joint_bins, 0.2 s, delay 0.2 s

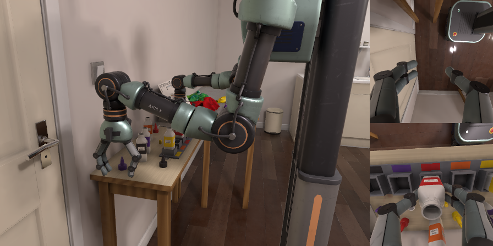R joints 10 32 73 32 -85 -100, 453 -474 92, 0 0 -100, -1 100 0, 40, tips 0 -28 145, 12 28 146, -12 28 146. L joints 4 -2 107 -3 -111 -1, 429 226 173, 0 0 -100, -100 1 0, 56, tips 0 37 145, 12 -36 147, -12 -36 147. Torso joints 893. Base. Camera 85 833 513, 24 -93 -28, -97 -26 2

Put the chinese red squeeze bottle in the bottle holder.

128 128 128 128 129 128 97 128 125 128 128 131 128 128 131 128 128 128 128 128 128 128 114 128 128 128 128 128 128 128 128 128 128 128 128 128
